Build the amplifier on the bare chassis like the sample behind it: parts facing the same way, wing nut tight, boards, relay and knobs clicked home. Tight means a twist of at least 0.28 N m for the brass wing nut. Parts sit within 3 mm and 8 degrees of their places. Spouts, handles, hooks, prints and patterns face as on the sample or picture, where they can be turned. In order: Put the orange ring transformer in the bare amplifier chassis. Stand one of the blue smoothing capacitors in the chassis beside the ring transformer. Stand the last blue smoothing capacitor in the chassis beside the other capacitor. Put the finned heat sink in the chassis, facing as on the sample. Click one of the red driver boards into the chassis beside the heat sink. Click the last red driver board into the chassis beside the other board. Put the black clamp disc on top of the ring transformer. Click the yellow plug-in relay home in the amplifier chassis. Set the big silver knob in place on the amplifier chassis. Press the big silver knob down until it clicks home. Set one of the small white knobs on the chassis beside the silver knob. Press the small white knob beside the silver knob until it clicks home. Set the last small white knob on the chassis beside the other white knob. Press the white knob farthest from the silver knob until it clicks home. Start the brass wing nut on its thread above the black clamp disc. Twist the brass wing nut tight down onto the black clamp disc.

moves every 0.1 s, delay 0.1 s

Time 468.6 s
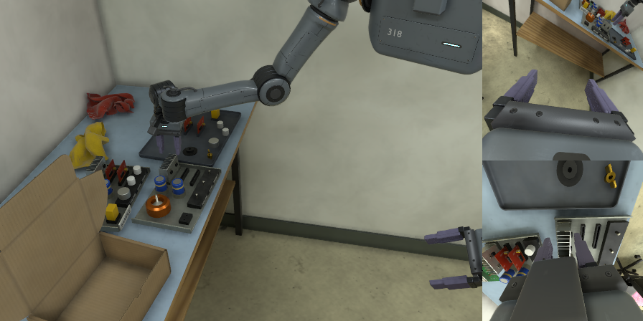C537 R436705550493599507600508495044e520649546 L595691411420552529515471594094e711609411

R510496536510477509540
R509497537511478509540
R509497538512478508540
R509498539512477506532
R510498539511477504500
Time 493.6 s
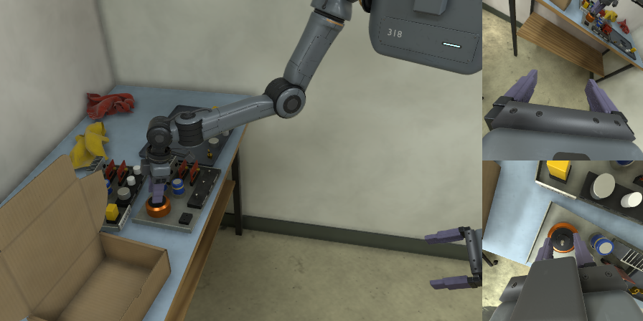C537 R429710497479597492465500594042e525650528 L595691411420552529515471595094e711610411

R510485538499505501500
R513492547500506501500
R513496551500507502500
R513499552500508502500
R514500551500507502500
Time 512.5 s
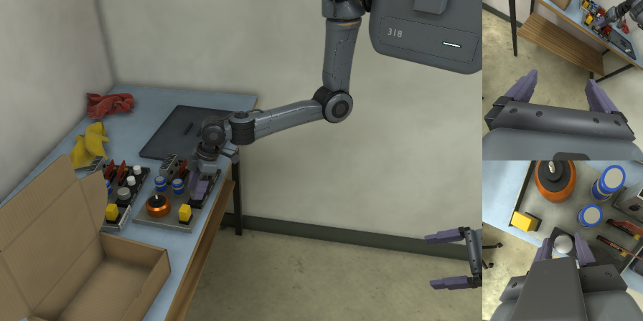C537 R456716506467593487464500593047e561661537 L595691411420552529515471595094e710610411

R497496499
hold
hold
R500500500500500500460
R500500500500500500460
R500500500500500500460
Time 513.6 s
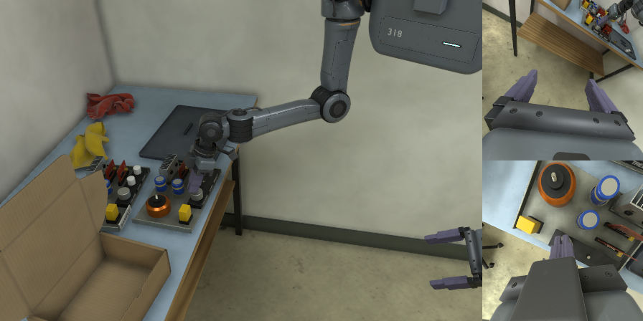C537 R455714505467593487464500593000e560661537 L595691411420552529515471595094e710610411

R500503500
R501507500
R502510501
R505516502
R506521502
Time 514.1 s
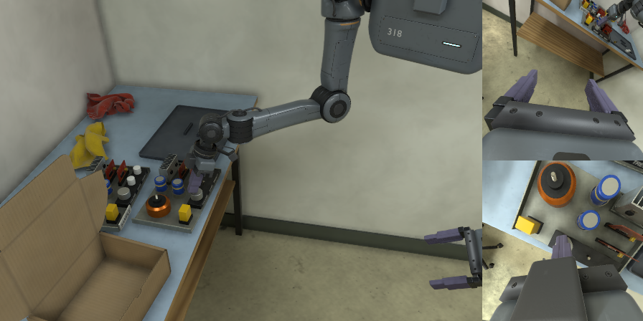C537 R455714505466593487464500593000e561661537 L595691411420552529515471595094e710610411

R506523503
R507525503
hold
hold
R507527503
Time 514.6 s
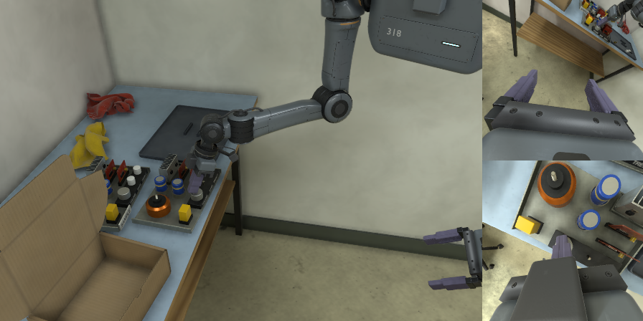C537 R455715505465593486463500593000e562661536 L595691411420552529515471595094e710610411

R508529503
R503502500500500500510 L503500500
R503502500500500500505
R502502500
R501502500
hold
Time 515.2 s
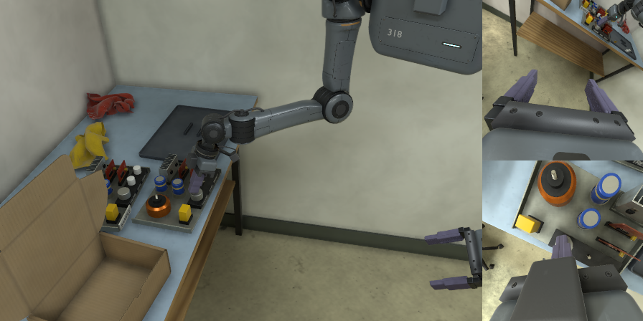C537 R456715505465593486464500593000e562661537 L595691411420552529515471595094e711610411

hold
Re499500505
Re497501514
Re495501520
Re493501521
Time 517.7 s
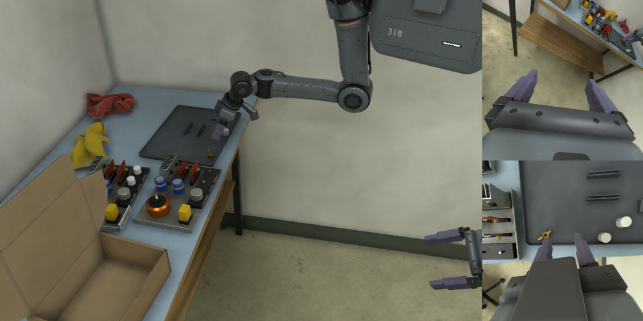C537 R471711579456589508517500599046e581660549 L595691411420552529515471595094e710610411

R509508548501510501500
R507511536501507501500
R505512521501505501500
R502509508
R501506502
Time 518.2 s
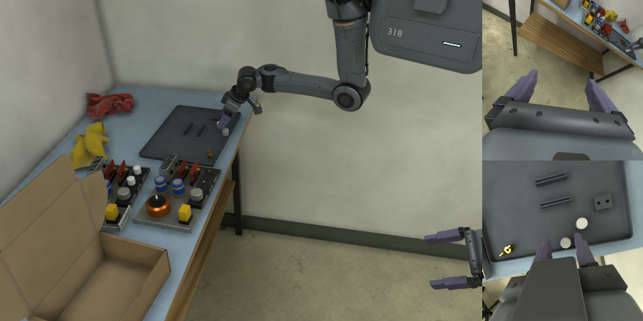C537 R476716602456588515533500594046e579660553 L595691411420552529515471595094e710610411

hold
hold
hold
hold
hold
R499505499
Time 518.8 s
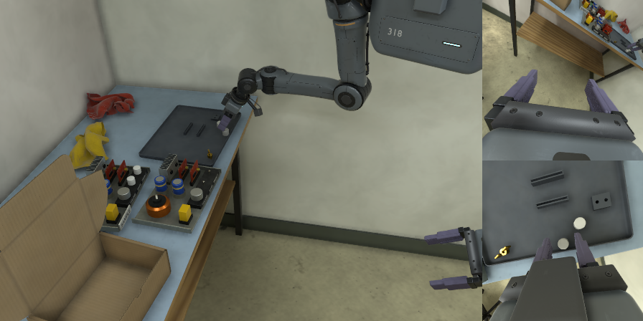C537 R476717602456588516533500594046e579660553 L595691411420552529515471595094e710610411

R498510499
R499514499
R500515500500500500460
R500512500500499500460
R500507500500500500460
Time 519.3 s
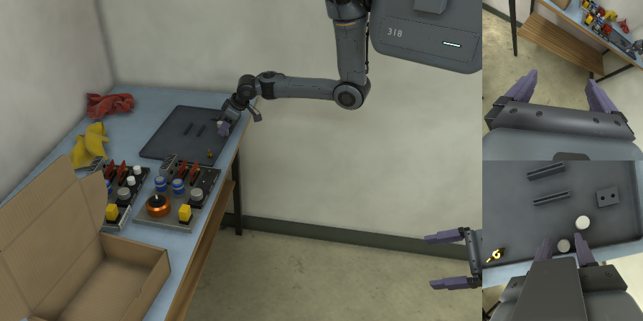C537 R476723601456588515533500594046e579660554 L595691411420552529515471595094e710610411

R501504500
R501501500500500500460
R500500500
hold
hold
hold
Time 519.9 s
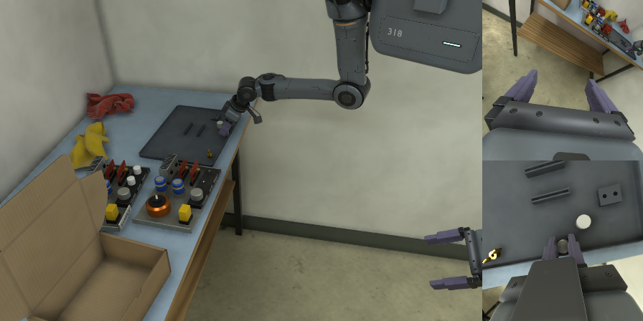C537 R476725601456588515533500595023e579660555 L595691411420552529515471595094e710610411

R500494499
R499488495500499500500
R497485481499496500500
R494484466500493500500
R492486456500491500500
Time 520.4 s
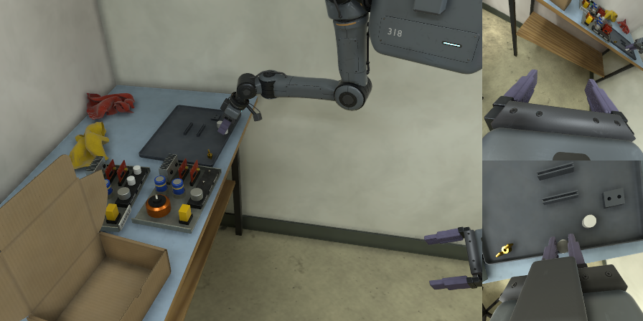C537 R475719596455588513529500596023e580660553 L595691412420552529515471594094e710610411

R491490451500489500500
R490492449500489500500e506499506
R491493448500489500500e505499511
R491494448500489500500e500499506
R490494448499489500500e496500502
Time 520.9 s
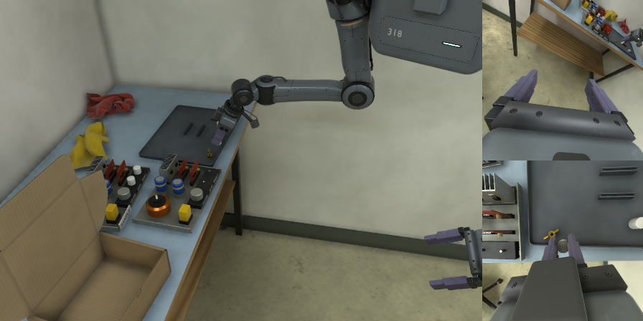C537 R469714569453588505509500600023e584659553 L595691412420552529515471594094e710610411

R491495447499489500500e494501503
R491495448500488500500e491502503
R491495448500488500500
R491496448500489500500 L500500500
R491499449500490500500
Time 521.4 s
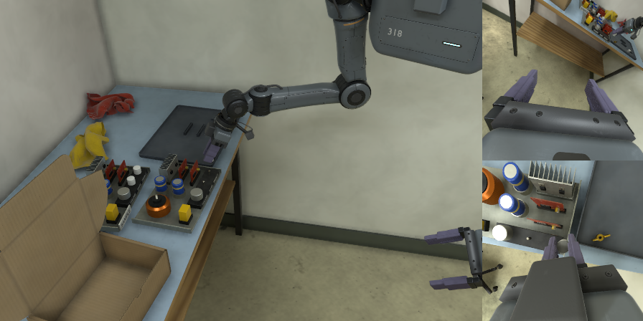C537 R464711540454588494488500599023e580660555 L595691411420552529515471595094e710610411

R492502453500490500500
R494505465499492500500
R497508479499495500500
R499508491
R500505498
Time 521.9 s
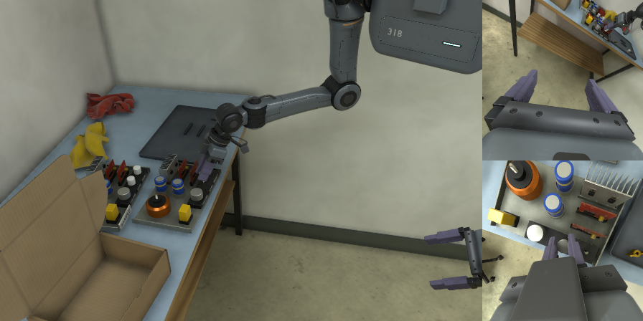C537 R460714521455588488474500597023e572661555 L595691411420552529515471595094e710610411

R500503500
R500502500
hold
hold
R500502500
R500504500
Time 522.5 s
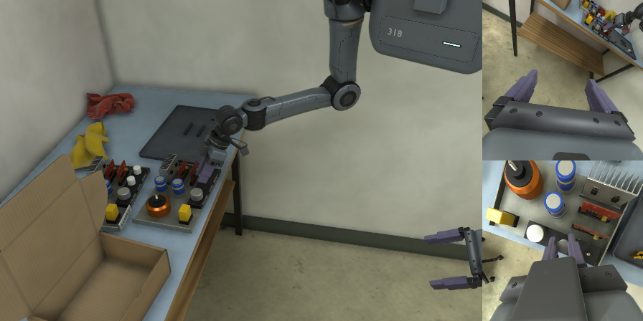C537 R460715521455588488474500597023e571661555 L595691411420552529515471595094e710610411

R500506500
R500508500
R500508500
R500506500
R500503500
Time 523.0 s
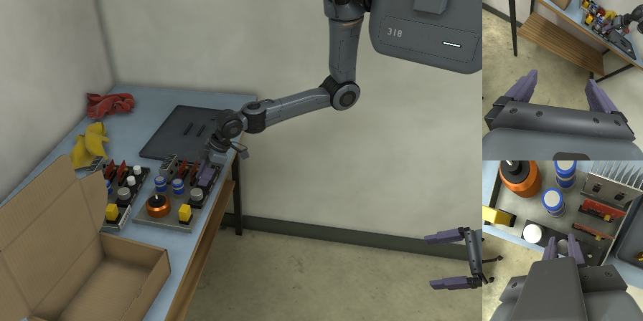C537 R460719521455588488474500597023e571661555 L595691411420552529515471595094e710610411

R501502500
hold
R501502501500500500500
hold
R501502501500500500511
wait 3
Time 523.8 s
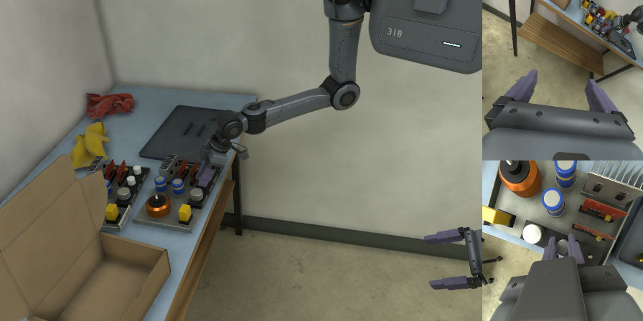C537 R460719521454588487474500597023e571661555 L595691411420552529515471595094e710610411

hold
hold
R500499500
R500494499
R499488499
R498486500
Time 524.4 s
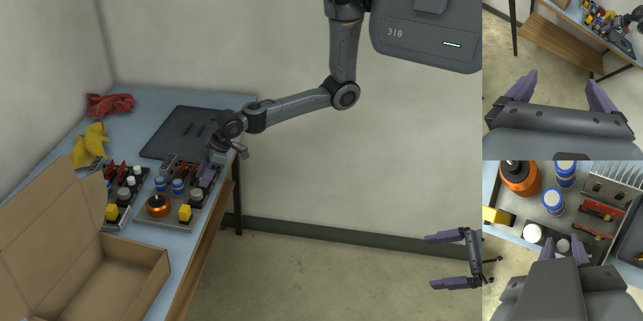C537 R460718521455588487474500597034e571661555 L595691411420552529515471595094e710610411

R497487500
R498492499
hold
hold
R500501500501500500466
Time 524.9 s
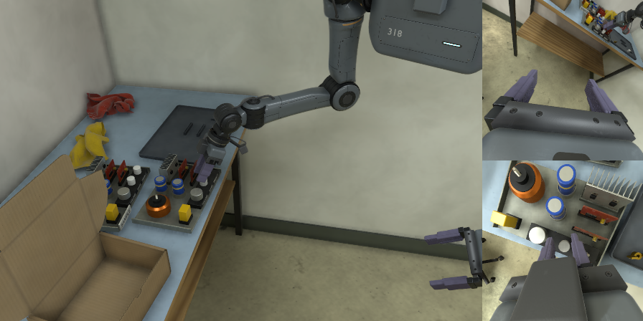C537 R459713520454588487474500597034e571661555 L595691411420552529515471595094e710610411

hold
R500500501500500500500
hold
hold
hold
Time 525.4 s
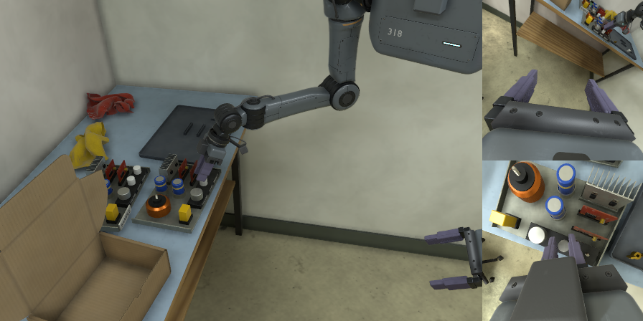C537 R459713521454588488474500597018e571661555 L595691411420552529515471595094e710610411

hold
hold
R500501500
R501504500
R501508500
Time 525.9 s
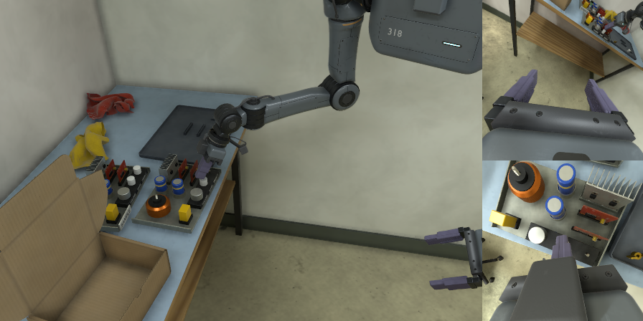C537 R459714521454588488474500597000e571661555 L595691411420552529515471595094e710610411

R503512501
R505517502
R506521502
R506523502
hold
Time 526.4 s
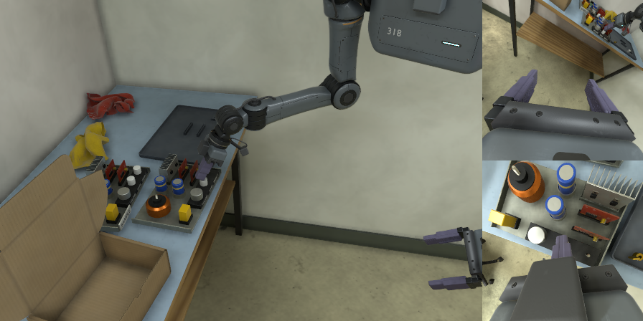C537 R459714521453587487474500597000e572661556 L595691411420552529515471595094e710610411

R506524502
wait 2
R505517502
R503509501
R502500501
R501492503
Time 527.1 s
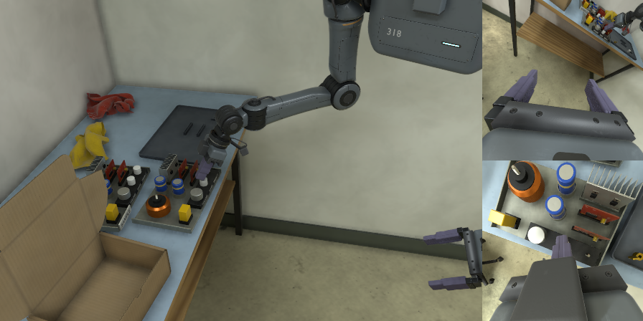C537 R460714521453588487474500597000e571661556 L595691411420552529515471595094e710610411

R501488514500504499500
R501489527500508499500
R503493541501511498500
R505496551501513498500
R505498555500514498500
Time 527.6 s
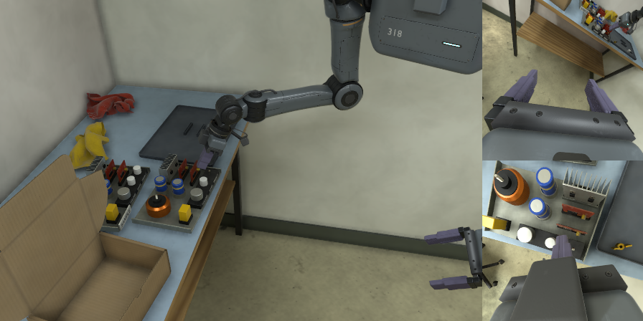C537 R461710532455589493484500599000e574661556 L595691411420552529515471595094e710610411

R505499555500515498540
R505500555500515498540
R505501555500515498540
R505501555500515498540
R505501555500515498540
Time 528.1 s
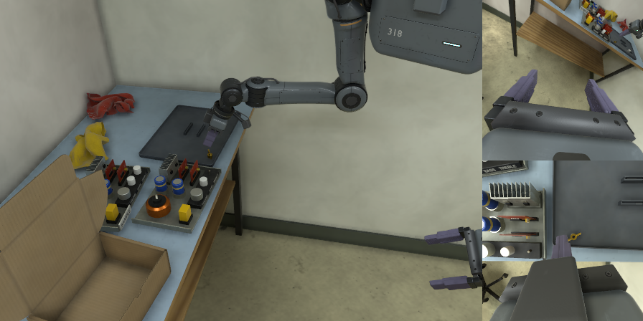C537 R464709562458591505512501599000e577660551 L595691411420552529515471595094e710610411

R506502555500515498538
R506503555500515498500
R505503555500515498500
R505504554500514498500
R506506553500514498500
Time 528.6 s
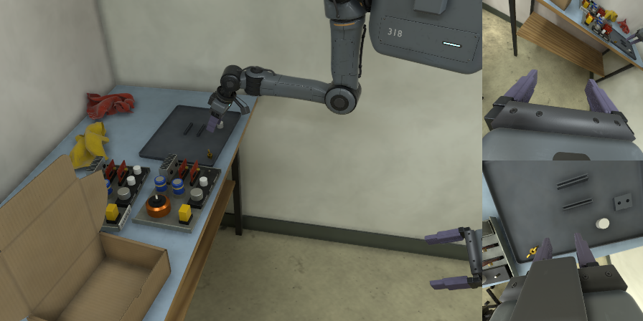C537 R468710592464592515539501592047e571661550 L595691411420552529515471595094e710610411

R506508550500514498500
R504510538500511499500
R503511523500506499500
R502510510500503500500
R500507503500501500500
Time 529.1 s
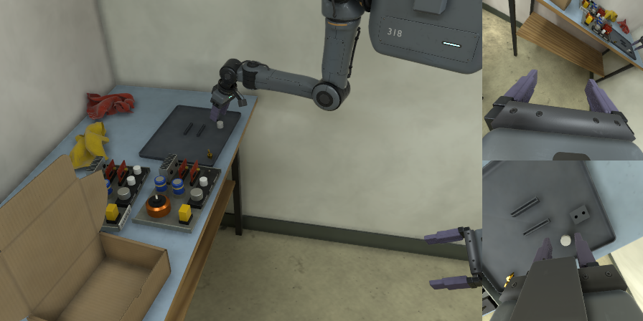C537 R471715615471593521558500582047e564661556 L595691412420552529515471594094e710610411

R500504500
hold
hold
hold
hold
R500505499
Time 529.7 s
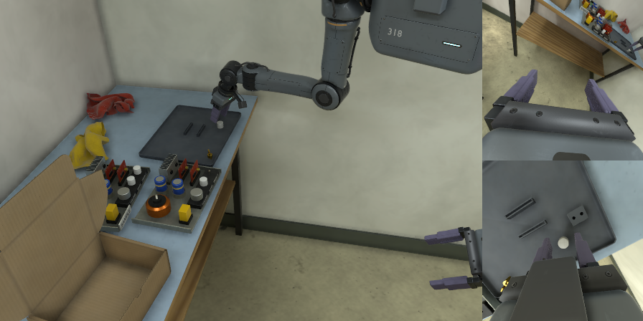C537 R471717615471593521558500581047e564661557 L595691411420552529515471595094e710610411

R501511498
R501515499
R500516500500500500460
R499512500500500500460
R500507500500500500460
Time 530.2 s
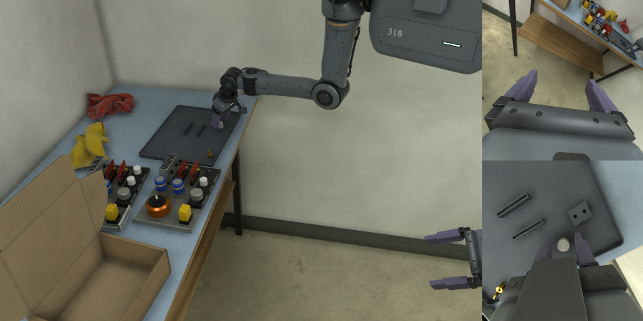C537 R471724615471593521558500581047e564661558 L595691411420552529515471595094e710610411

R500503500
R500501500500500500460
R500500500500500500470
R500500500
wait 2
R500495498
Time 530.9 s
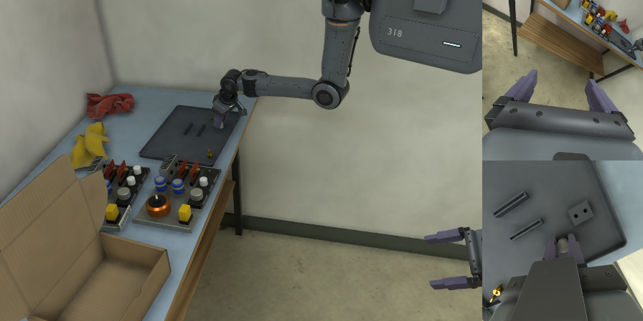C537 R471725615471593521558500581023e564661558 L595691411420552529515471595094e710610411

R500490494500498500500
R499486481500495500500
R498485468500491500500
R497487457500488500500
R496490451500487500500
